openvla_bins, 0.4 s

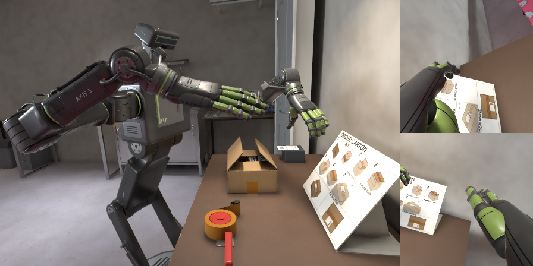R 42 -19 532, 40 76 52, 91 -24 -35, 29, tips 56 104 74, 27 143 96, 5 154 102, -18 146 97, -40 123 85. L 351 0 831, 9 98 18, -15 -16 98, 96, tips 15 32 110, 21 -125 112, 4 -127 111, -12 -127 108, -30 -122 86. Base. Camera 528, -7 -97 -23

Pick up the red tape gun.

128 128 128 128 128 128 77 128 128 128 128 128 128 128 128 128 128 128 128 128 128 128 91 137 120 134 183 140 255 128 130 127 128 127 127 128 129 128 128 128 128 129 128 129 128 128 128
